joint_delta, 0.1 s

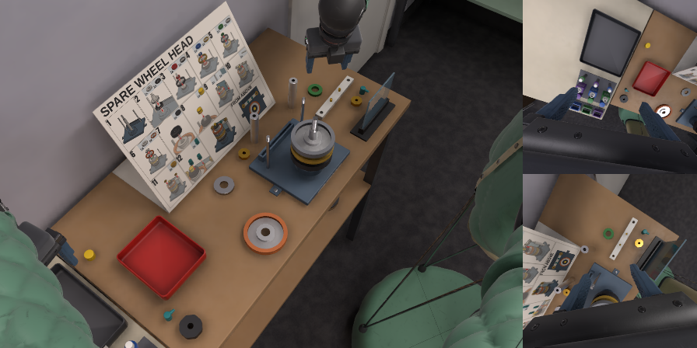R joints 95 44 -102 133 -102 92 144, 564 -136 1064, 13 -19 -97, -81 -58 1, 70. L joints -31 117 20 101 111 -73 19, 708 594 1185, 0 0 -100, 0 -100 0, 110. Torso joints 777. Camera 298 659 1903, 26 -47 -84, -88 -47 -1

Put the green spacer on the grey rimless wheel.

R464543496470494460546496 L502501500500501498500500 T498
